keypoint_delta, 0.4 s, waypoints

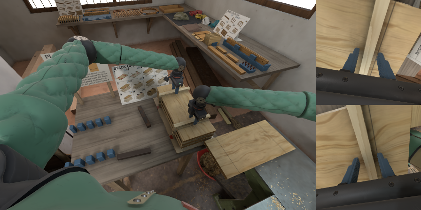R 207 640 436, 0 100 0, 32 0 -95, 42. L 121 640 691, 0 100 0, -32 0 95, 42. Base. Head 16 49. Camera 1580, 0 76 65, 100 0 0

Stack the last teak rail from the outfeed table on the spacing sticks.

R551470460512499571484501429 L539460460501500570503500430 B500500500 E499499
